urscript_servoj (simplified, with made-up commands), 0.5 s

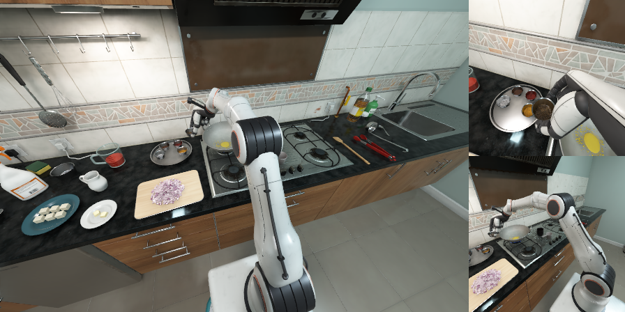R joints -1 33 71 22 48 -22, 827 151 185, -1 47 -88, 100 1 -1, 36, tips 22 27 177, 22 104 178, 9 64 89, -14 61 80, -31 60 72. Torso joints 524. Base. Head -16 42. Camera 23 133 679, 71 -21 -67, -28 -96 0
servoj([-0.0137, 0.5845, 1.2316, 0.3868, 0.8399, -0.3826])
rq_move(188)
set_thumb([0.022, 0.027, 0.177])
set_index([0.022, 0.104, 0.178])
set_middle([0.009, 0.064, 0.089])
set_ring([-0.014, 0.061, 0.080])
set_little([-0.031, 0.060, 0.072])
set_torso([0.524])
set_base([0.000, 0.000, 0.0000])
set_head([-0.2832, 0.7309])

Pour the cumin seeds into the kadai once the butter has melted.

servoj([0.0705, 0.6010, 1.2209, 0.4264, 0.8918, -0.4996])
rq_move(216)
set_thumb([0.023, 0.040, 0.175])
set_index([0.023, 0.091, 0.176])
set_ring([-0.015, 0.060, 0.080])
